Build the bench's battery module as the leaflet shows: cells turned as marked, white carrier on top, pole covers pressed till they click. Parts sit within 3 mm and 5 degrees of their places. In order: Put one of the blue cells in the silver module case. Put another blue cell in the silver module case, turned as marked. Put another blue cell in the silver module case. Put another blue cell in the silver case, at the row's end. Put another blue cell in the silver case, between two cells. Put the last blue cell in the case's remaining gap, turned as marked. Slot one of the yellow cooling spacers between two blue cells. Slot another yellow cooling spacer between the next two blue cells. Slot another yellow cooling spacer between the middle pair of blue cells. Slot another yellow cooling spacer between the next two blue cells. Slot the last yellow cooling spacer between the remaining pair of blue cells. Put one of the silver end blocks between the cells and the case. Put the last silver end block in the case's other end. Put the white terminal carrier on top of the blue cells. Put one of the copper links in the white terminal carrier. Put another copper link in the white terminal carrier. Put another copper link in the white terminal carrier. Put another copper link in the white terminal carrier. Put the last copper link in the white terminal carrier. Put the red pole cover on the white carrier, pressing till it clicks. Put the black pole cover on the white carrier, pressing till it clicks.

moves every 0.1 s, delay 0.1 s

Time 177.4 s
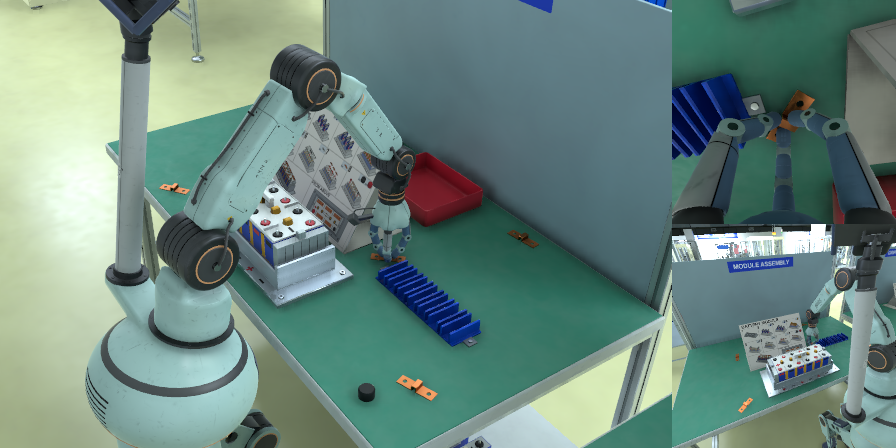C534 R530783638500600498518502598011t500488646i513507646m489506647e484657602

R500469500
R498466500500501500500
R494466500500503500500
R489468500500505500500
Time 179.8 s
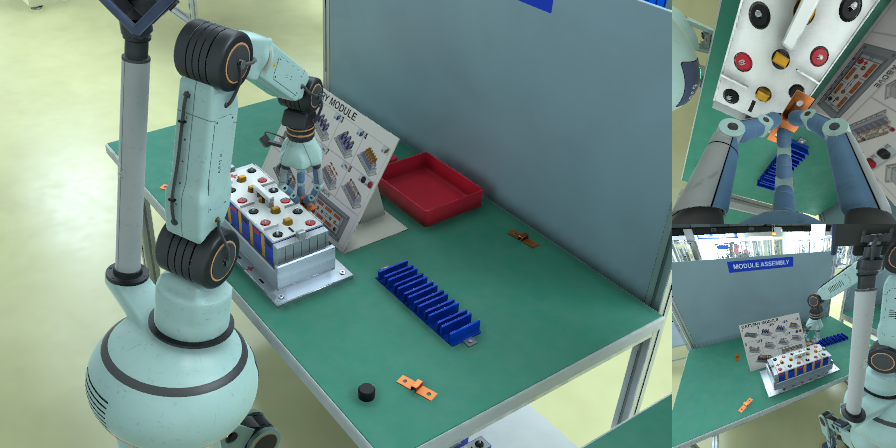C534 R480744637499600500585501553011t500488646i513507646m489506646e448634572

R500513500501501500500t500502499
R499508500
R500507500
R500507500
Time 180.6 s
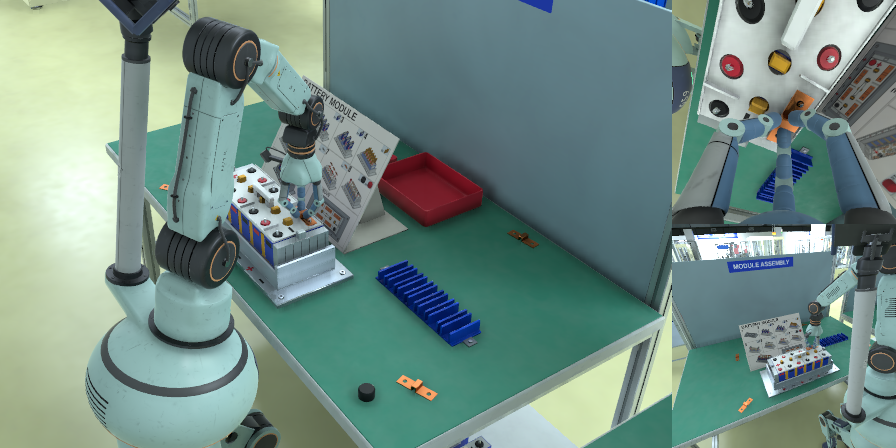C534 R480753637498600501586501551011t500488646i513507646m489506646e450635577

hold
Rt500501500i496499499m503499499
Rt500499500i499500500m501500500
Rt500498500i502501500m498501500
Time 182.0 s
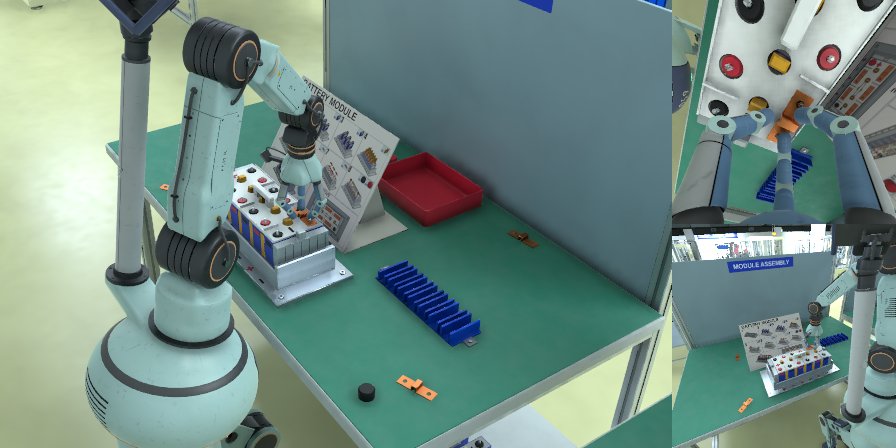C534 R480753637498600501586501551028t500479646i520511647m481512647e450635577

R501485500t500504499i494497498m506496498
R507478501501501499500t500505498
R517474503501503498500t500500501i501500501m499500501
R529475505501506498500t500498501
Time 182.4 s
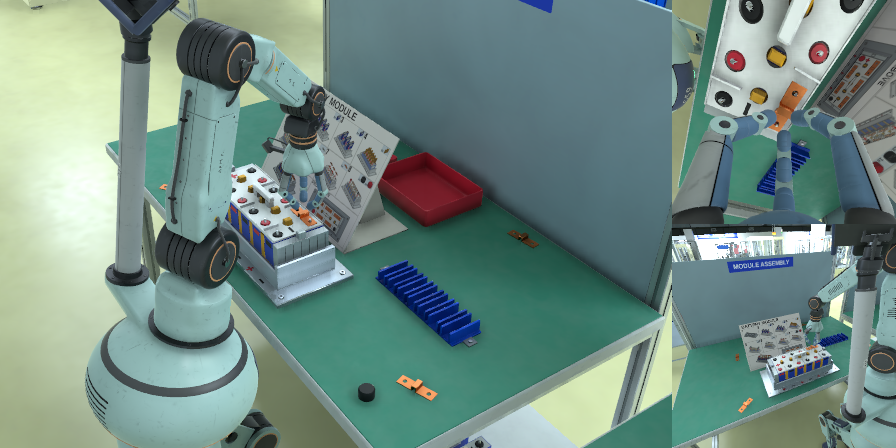C534 R482745637499600502586500550019t500482645i515508645m485509645e448634573

R540479507502508498500m497502501
R547485508503509497500
R550490508503510496500
R551493509503510496500
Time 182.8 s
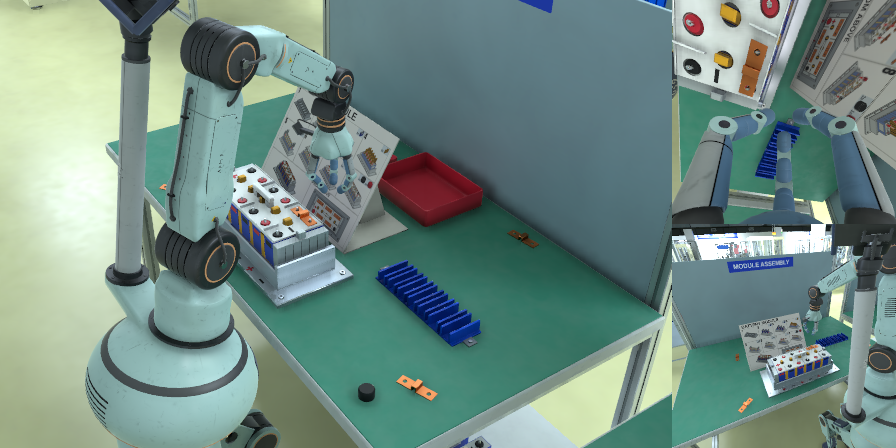C534 R500737640503600506592495539025t500479647i518510647m482510646e450634575

R551496509504510496500
R547499508504509496500
R543501507503509496500
R539502507503508497500
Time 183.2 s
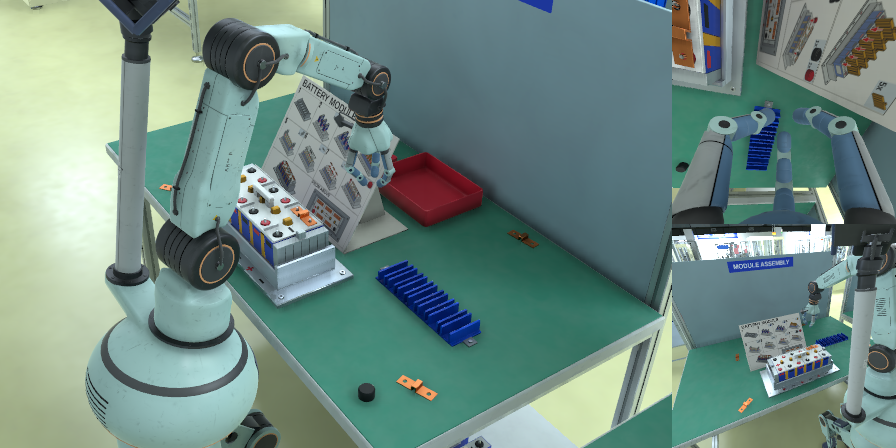C534 R522735643508599510596489525025t500479647i518510647m482510646e458637582

R537503507503507497500
R540504507503508497500
R544505508504509497500
R546507508504509497500
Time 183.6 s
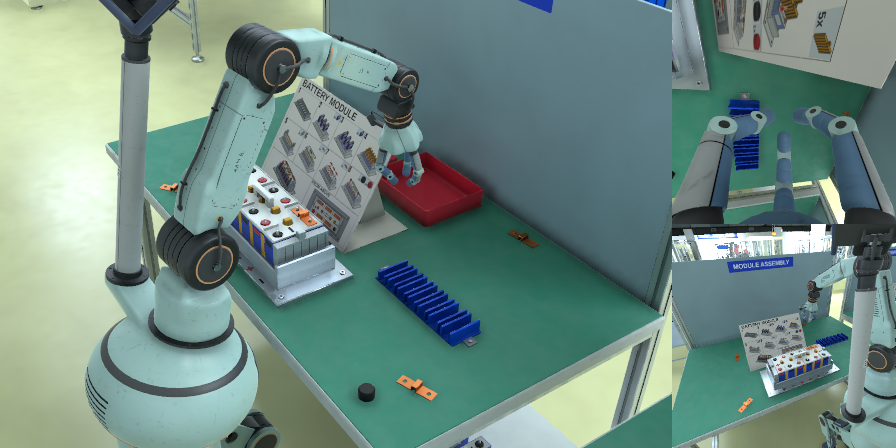C534 R539736646513598513598485513025t500479647i518510647m482510646e466642588

R545508507504508497500
R545509507504508497500
R546510508505509497500
R547512508505509497500
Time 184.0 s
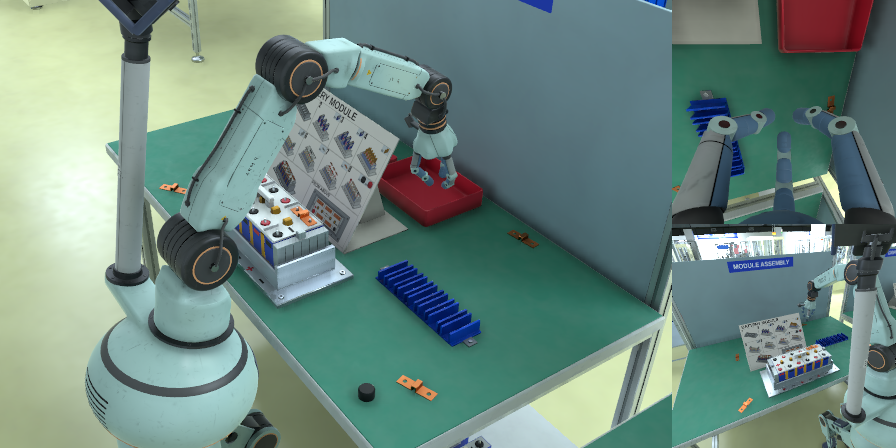C534 R560740649518597517598482499025t500479647i518510647m482510646e478649593

R548514509505509497500
R547516509505509497500
R547519508506509498500
R547521508506509498500
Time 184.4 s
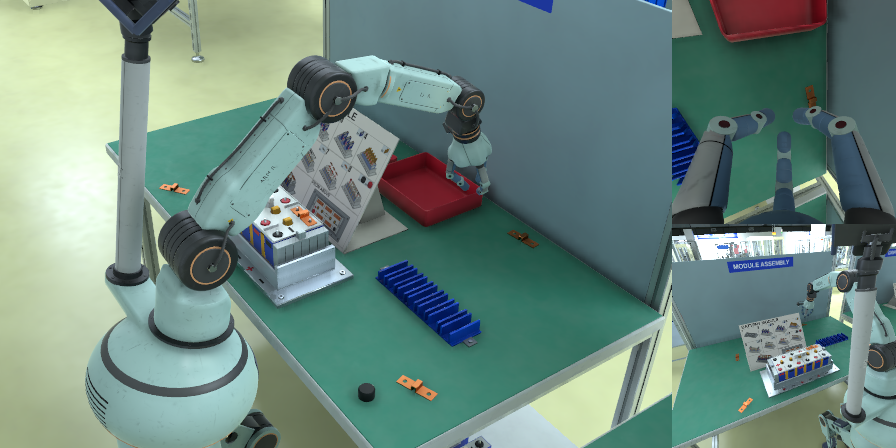C534 R581746653524595521597479484025t500479647i518510647m482510646e492661598

R546524508505509497500
R543528508505508497500
R539532508505507498500
R534535506505506498500
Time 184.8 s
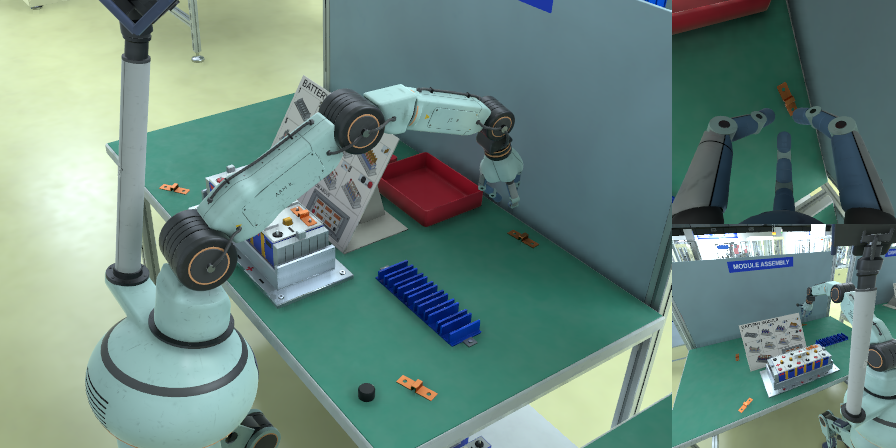C534 R599756656528593524594479472025t500479647i518510647m482510646e505680602

R527538505504505498500
R517534504503503499500
R508527503
R503518502501501499500
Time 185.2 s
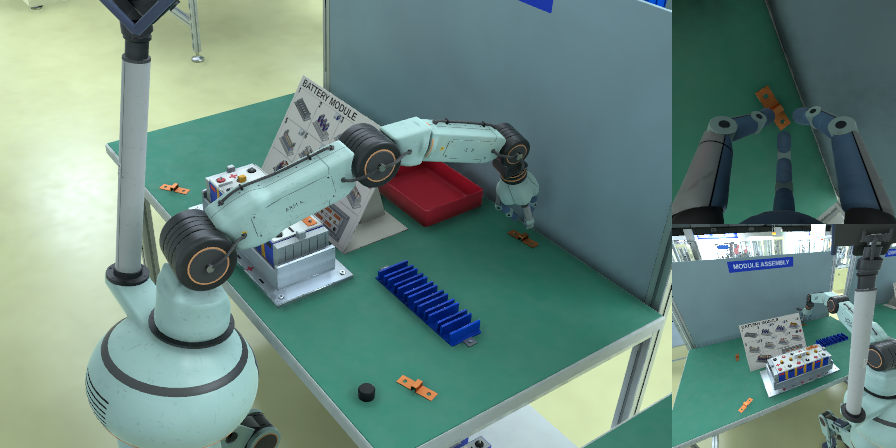C534 R610771657531591526591480464025t500479647i518510647m482510646e514699604

R501508501
hold
hold
hold
R503507502500501500500
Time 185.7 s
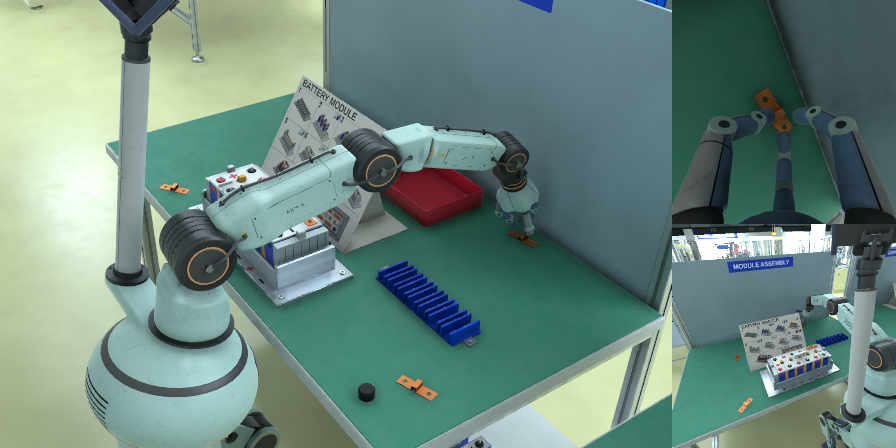C534 R611776658532591527590479463025t500479647i518510647m482510646e514702604

R506513504500502500500
R505513503
R502509501
R500508500
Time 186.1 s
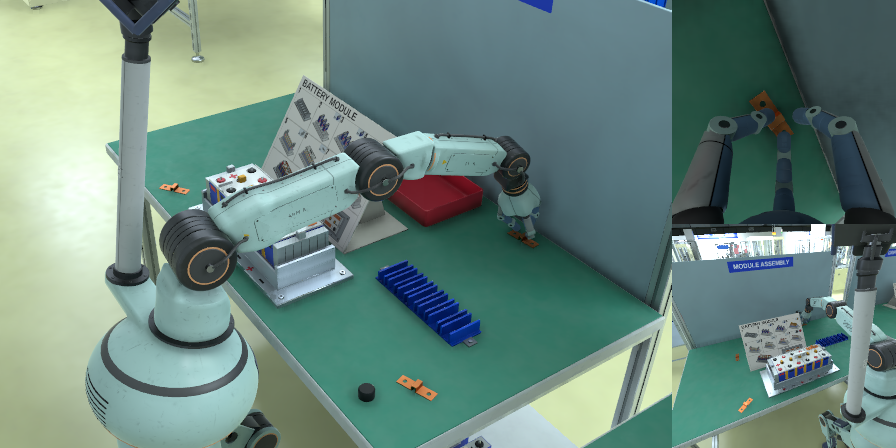C534 R613780659532591526590479461025t500479647i518510647m482510646e516708605

R500509500
R500507501
hold
Rt500504500i495498500m504498500
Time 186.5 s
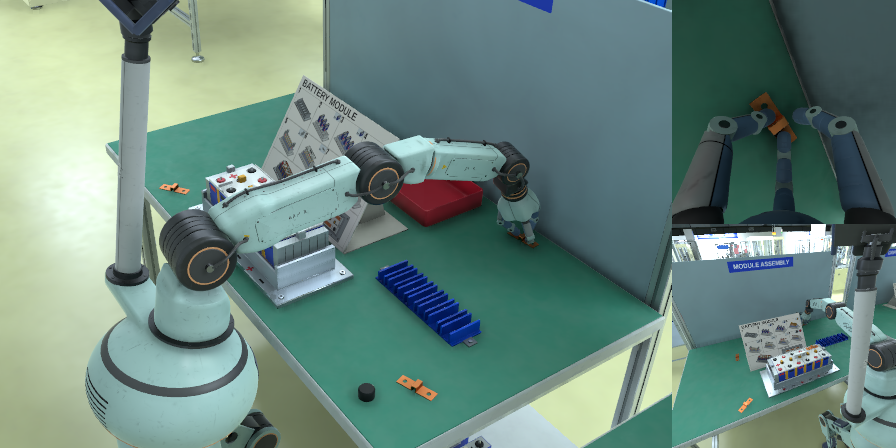C534 R613783659533591526590479461025t500480646i518510647m482510646e516710605

hold
Rt500504500m504498500
Rt500504500i495497499m504497500
Rt500504501i496497500m504497500
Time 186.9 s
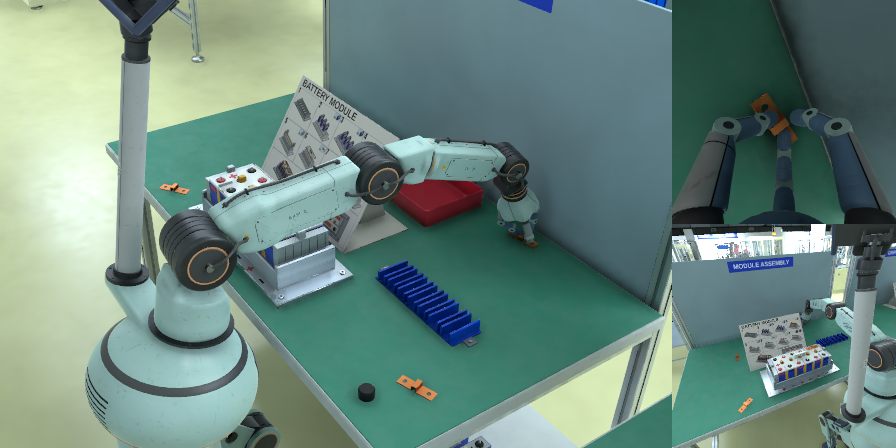C534 R613783659532591526590479461017t500484646i514508647m486509646e516710605

Rt500502501i499499500m500499500
Rt500502499i497498498m504497498
Rt500502497i496498497m505496496
Rt500504497i494497497m508495496
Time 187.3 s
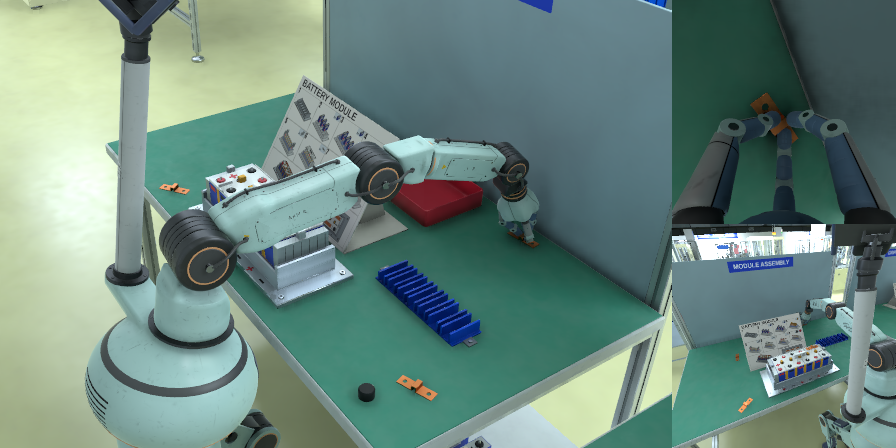C534 R613783659532591526590479461011t500487647i510506646m487508647e516710605

Rm507495497
Rt500504500i499499501m504496499
hold
Ri501500501
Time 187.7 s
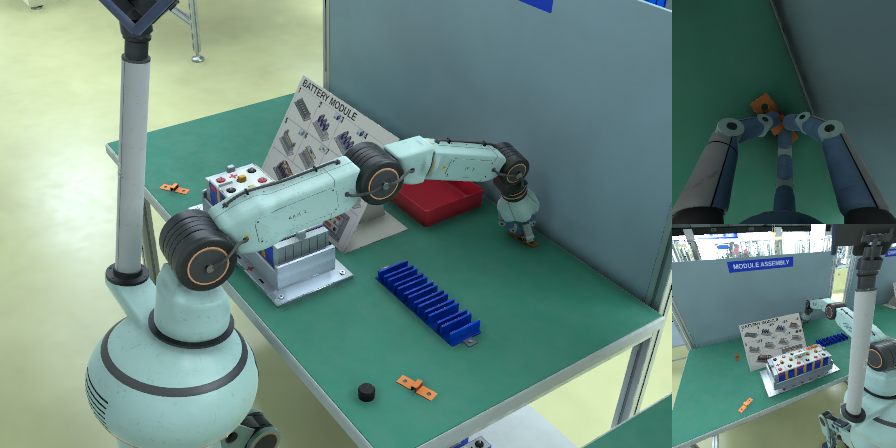C534 R613783659533591526590479461007t500487646i507504644m488508647e516710605

Rm504495497
R496501497
R491501494
R485500491t500503498i499500500
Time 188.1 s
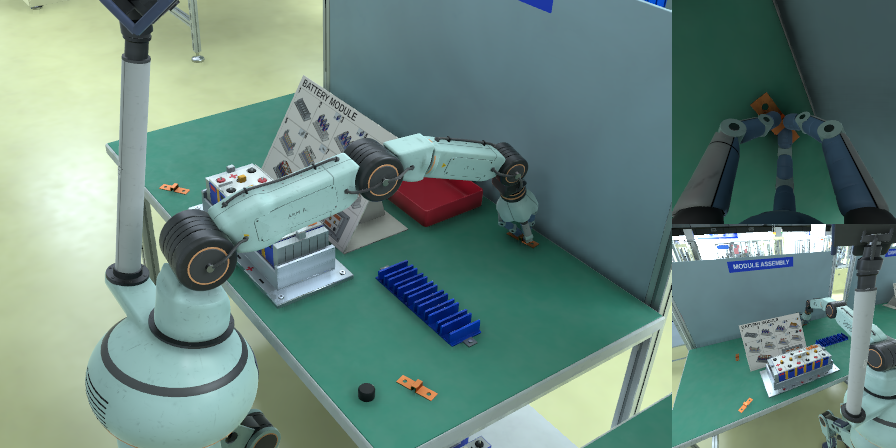C534 R612783658533591526590479461007t500487647i507504645m488508647e516708605

R480500489m504494497
R475500487499501500500i499499499
R471500484t500504498
R470500484
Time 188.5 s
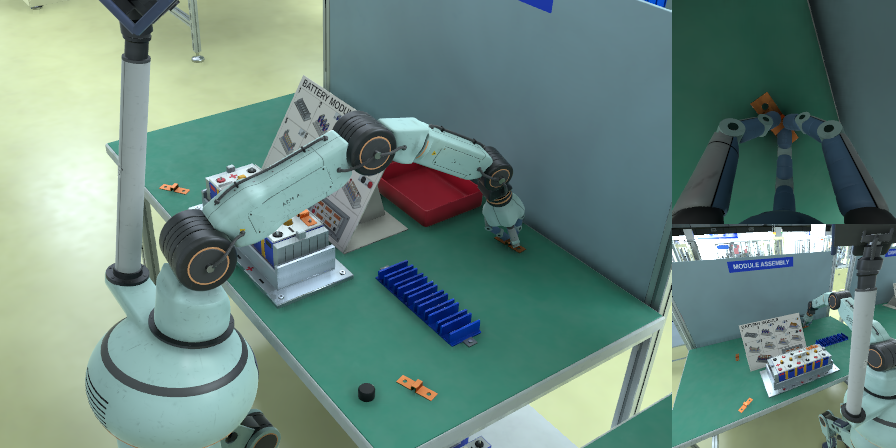C534 R604783654533591526589479461007t500487646i507504645m488508647e511692603

R470500483
R472500484
R476500486
R481500489i500501500m504494497
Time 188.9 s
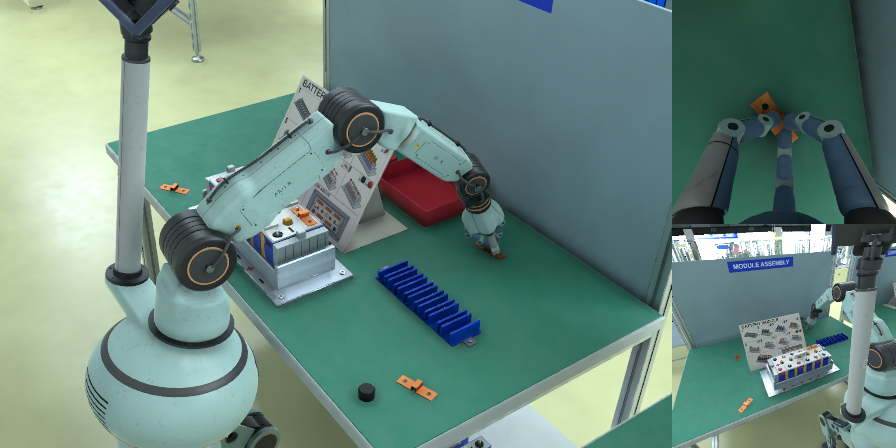C534 R590783646533591526589478461007t500487646i507504644m488508647e505678600

R486500493t500503499i501501501m503494498
R492500496i500500501m503495498
hold
Rt500504498i499499499
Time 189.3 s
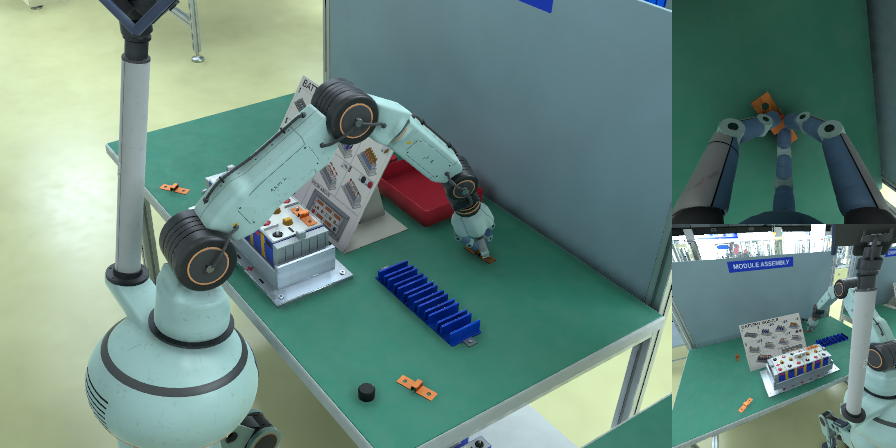C534 R584783644533591526589478461008t500487647i507504645m488507647e502673599

Ri500500499
Rt500503499m503496499
Rt500501500i500500501m501499500
Rt500499500i501501501m499500500
Rt500496500i503502501m497502500
Rt500494500i505503500m495502499
Rt500490500i510506501m492504499
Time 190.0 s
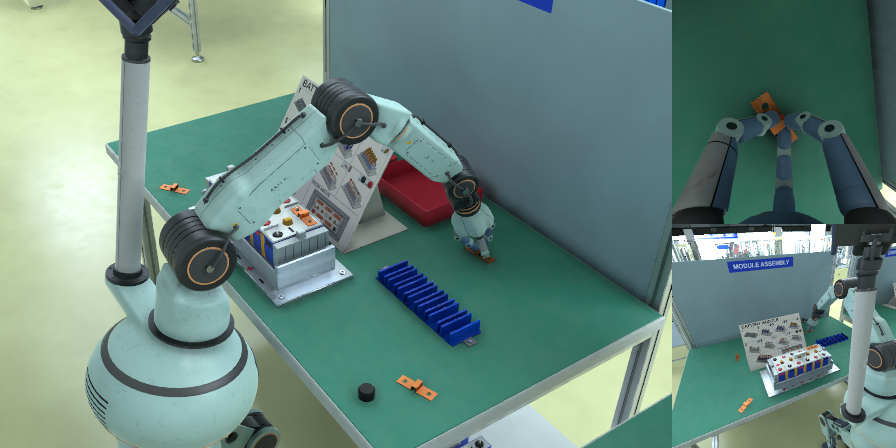C534 R584783644533591526589479461011t500485647i508505645m486509647e502673599

Rt500490500i510505501
Rt500491500i508504501m497502500
Rt500493501
Rm499500501
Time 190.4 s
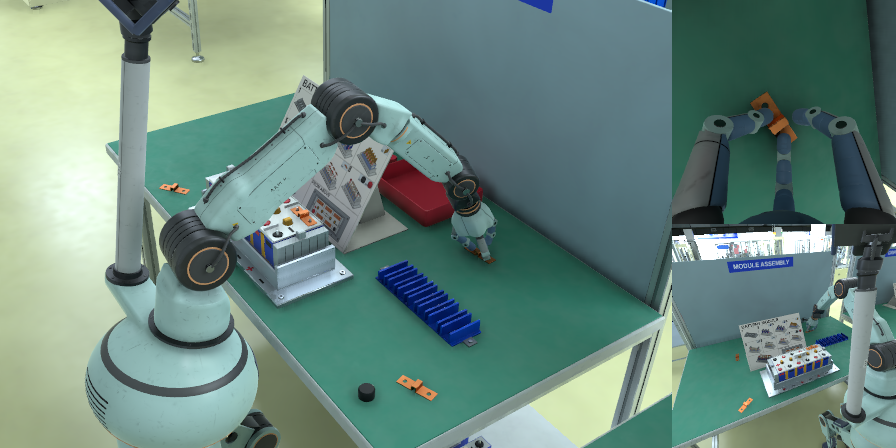C534 R584783644533591526589479461029t500477645i518510646m480512646e502672599

Rt500502500i496498499m504498499
R500500500t500504500i494497498m505497498
R500498500
R501491500499500501500i496498499
R501485501498500502500t500502499m502499499
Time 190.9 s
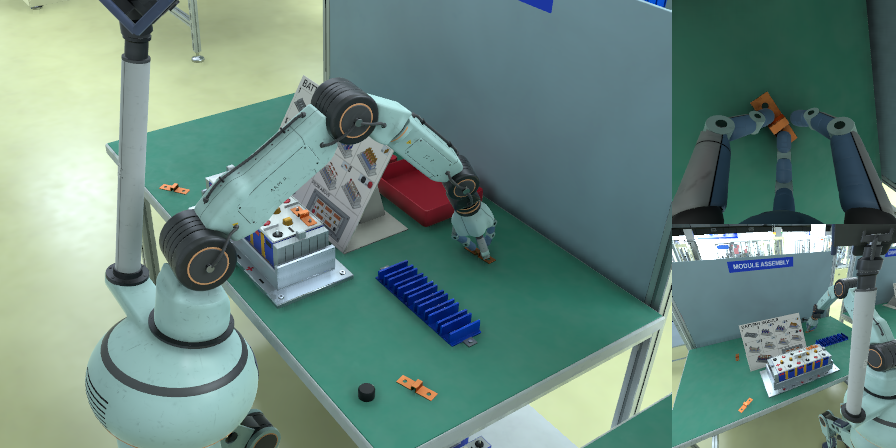C534 R584782644533591526589479461021t500479646i514508645m484509645e502672599

R500487502495499507500t500498501i504502502m497502502
R501491502490499513500t500501500i501500500m501499500
R503496502486500516500t500502500i499499500m502499500
R503499502486500517500i497498499
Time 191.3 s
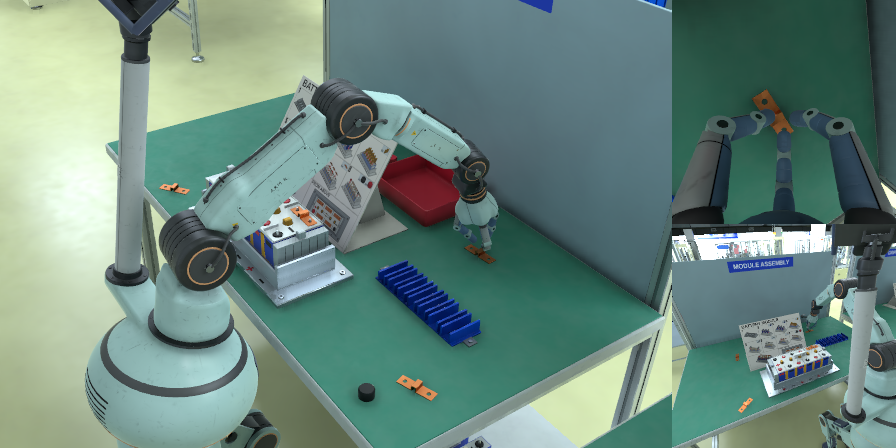C534 R584777644525595521591484463021t500479646i514508645m484509645e503674600

R502501501488500514500t500499501i503502502m498501502
R501502501491500511500i505503502m496502502
R500502501495501506500
R500501500
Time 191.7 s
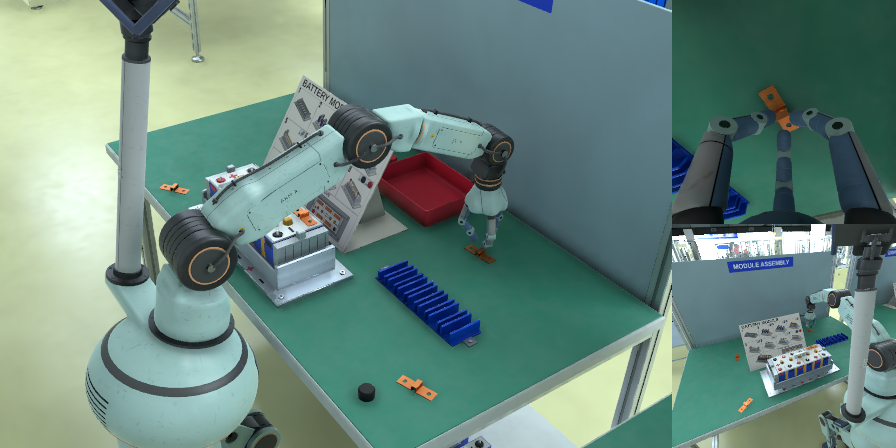C534 R585777644501600501593499464021t500480646i515509646m484509646e510691605

hold
hold
R500506500
R500511500500501500500
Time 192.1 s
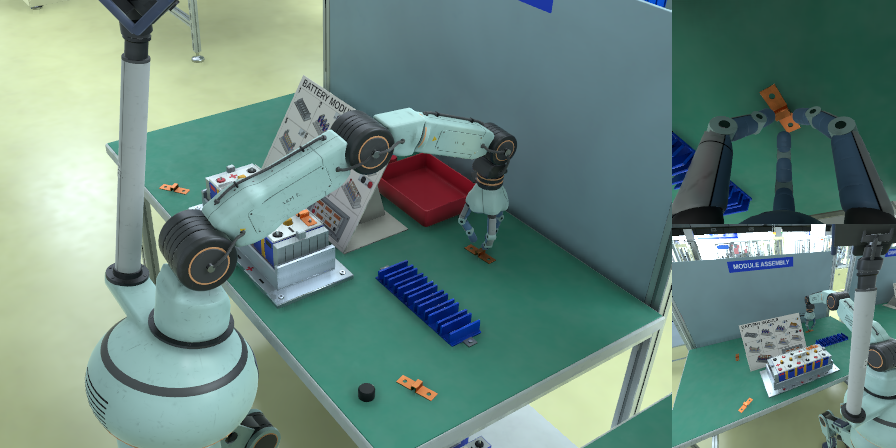C534 R585777644500600499593500463025t500480647i518510647m482510647e510693606

R500510499
R500507500500501499500
R500508500
R500509500
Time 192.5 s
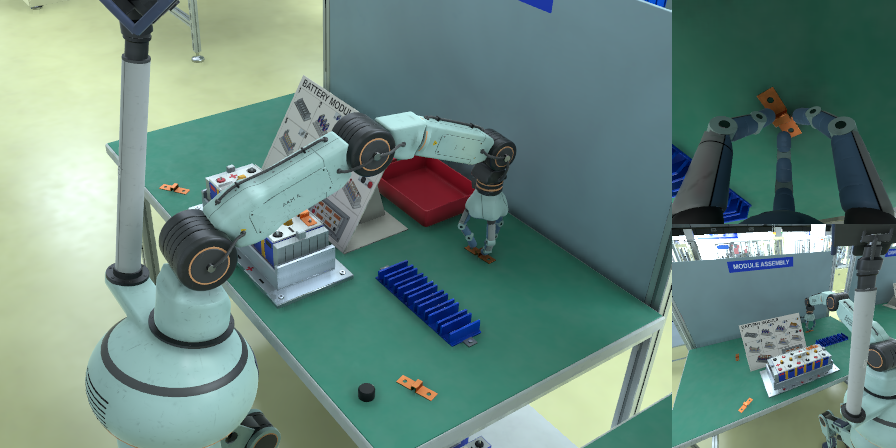C534 R585781644500600499593499462025t500480647i518510647m482510647e511694606

R500506500
hold
hold
Rt500505500i495497500m505497500
hold
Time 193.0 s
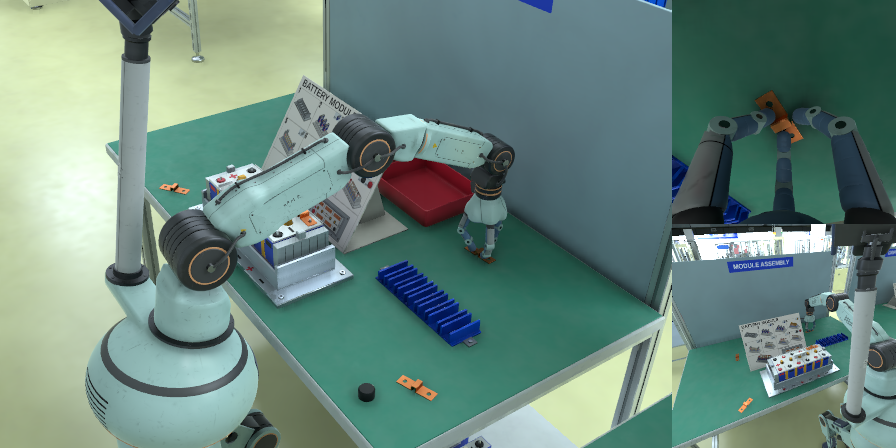C534 R585784644501600499593499462025t500480647i518510647m482510647e511695606

Rt500505500
Rt500505500i495498500m505497500
Rt500503499i496498498m505498498
Rt500504498i494497497m506497497
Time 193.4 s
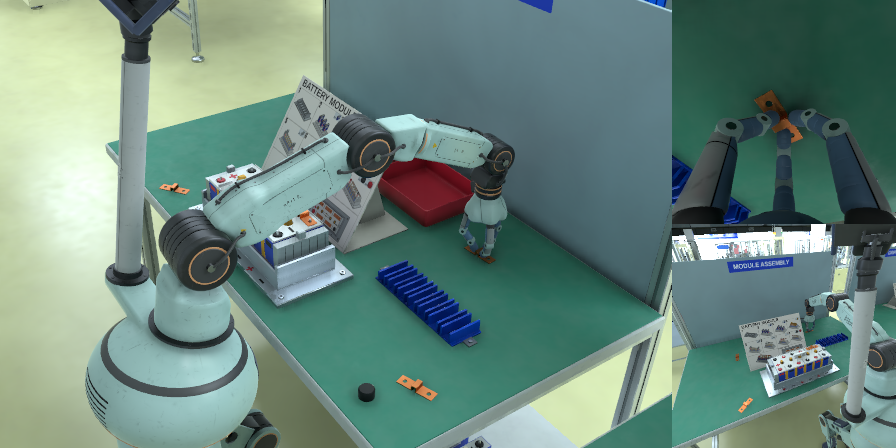C534 R585784644501600499593499462014t500485647i513507647m487507647e511695606

hold
Rt500506498i494496497m506495497
Rt500505498
Ri495497498
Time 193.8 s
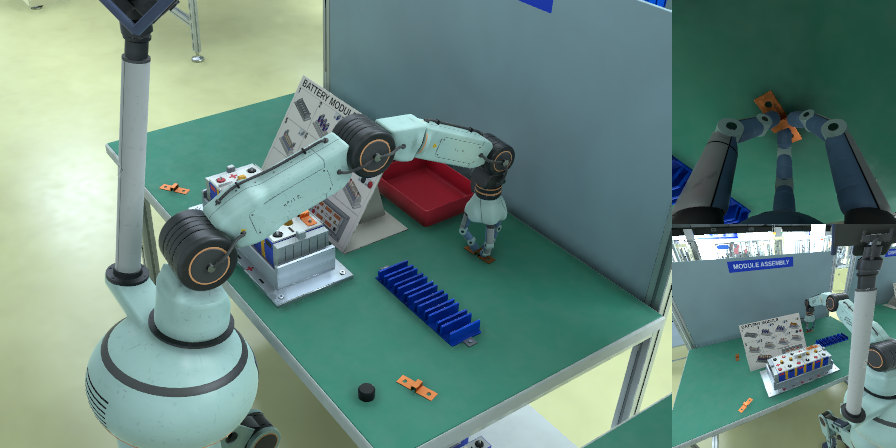C534 R585784644501600499593499462011t500486646i511506646m488507646e511695606

hold
R500495500
R500486500
R500473500
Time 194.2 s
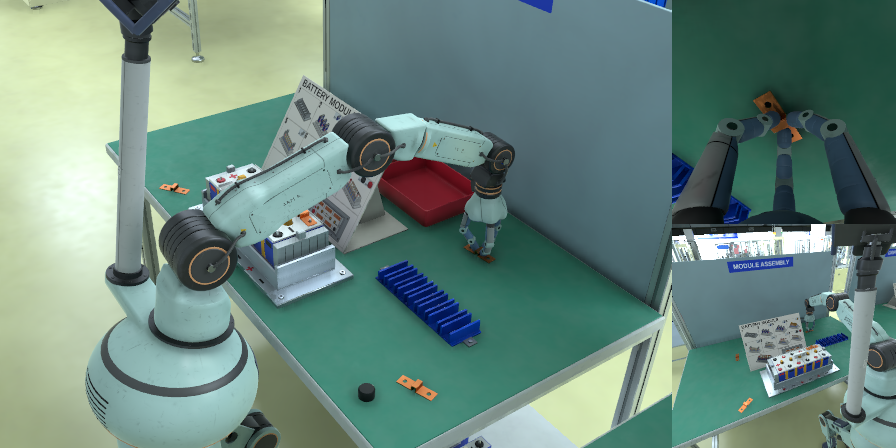C534 R585782644501600499593499462011t500486646i511506646m488507647e511694606

R500461500
R498453500
R496451500500500501500t500505498m505494497
R492449501
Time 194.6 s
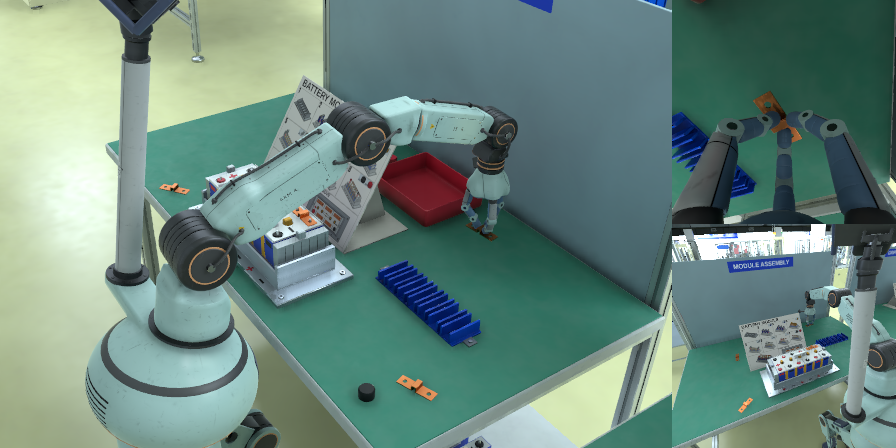C534 R584764644501600499593499462010t500486646i510506646m488507647e508688605

R488449502
R483451503
R477454503i497498499
R471457504500501501500
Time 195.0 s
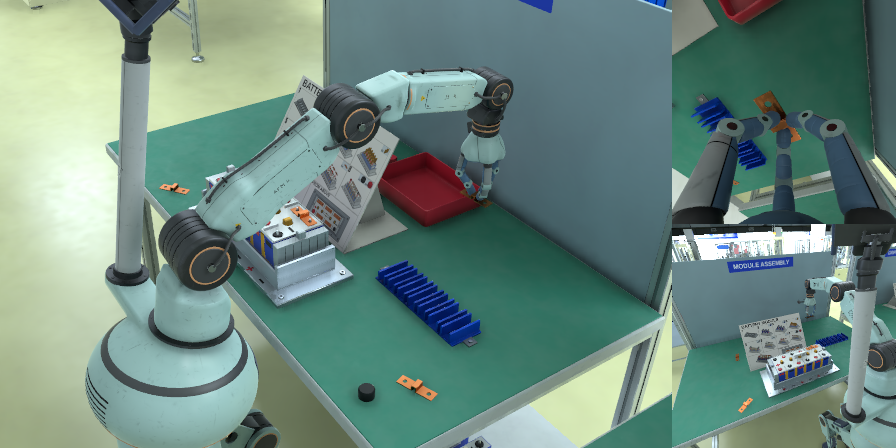C534 R579745645500600499593499462010t500486647i510506646m488507647e503677603

R467461504
R463465505499501501500
R458469506
R455475507500501501500
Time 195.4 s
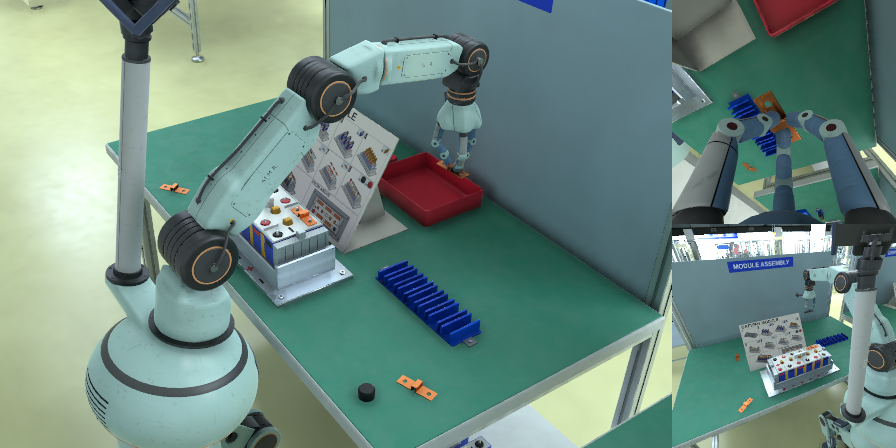C534 R563726647500600499592500461010t500486647i510506646m488507647e491663601

R452479507500502501500
R455485506
R459489506
R462493506500501501500
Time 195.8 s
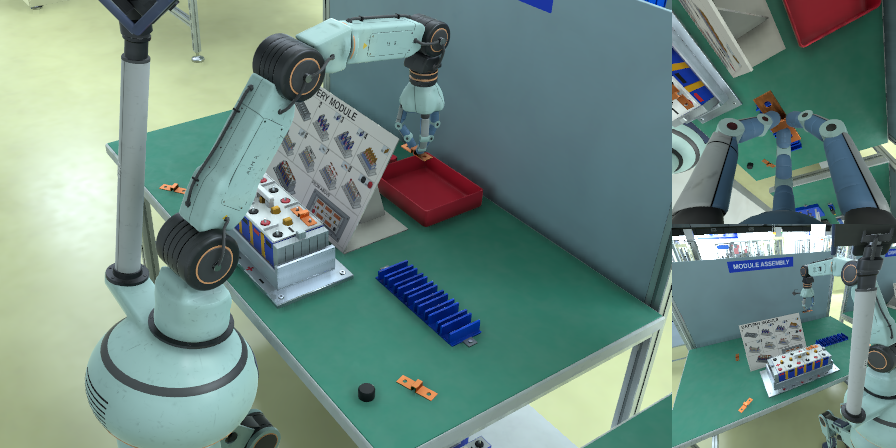C534 R544718650500600499591500459010t500486647i510506646m488507647e477650597

R462495505
R460497505500501501500i498499499
R455500507500501501500
R451502508500501501500
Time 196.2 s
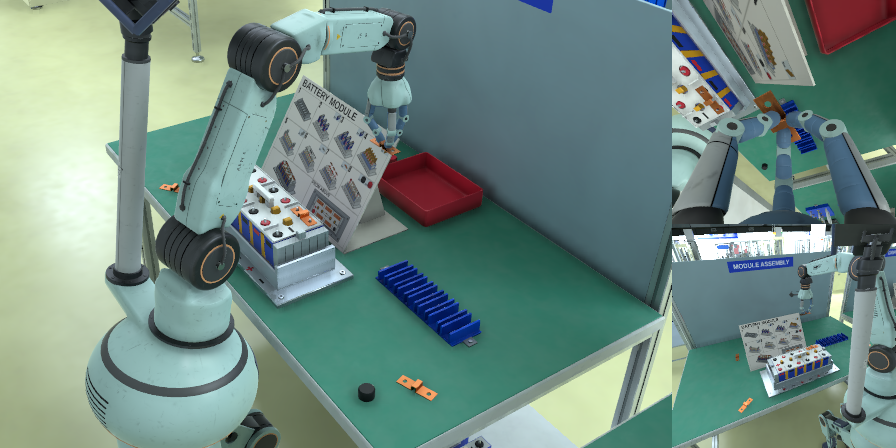C534 R525716653500600499591500458010t500486647i510506646m488507647e467643592

R450505507500501501500
R449508507500502501500
R449510507
R451513507500501501500
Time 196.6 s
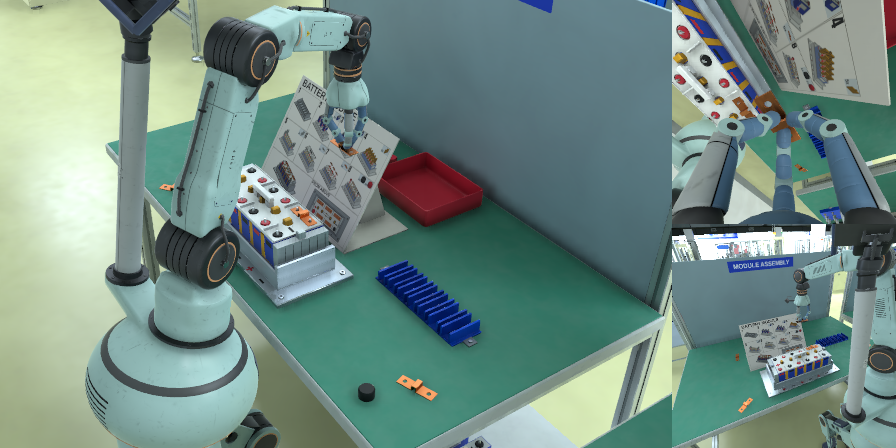C534 R502719657500600499590500456011t500486647i510506646m488507647e457639587

R451517507
R453521507500501501500
R454525507
R460528506500501501500
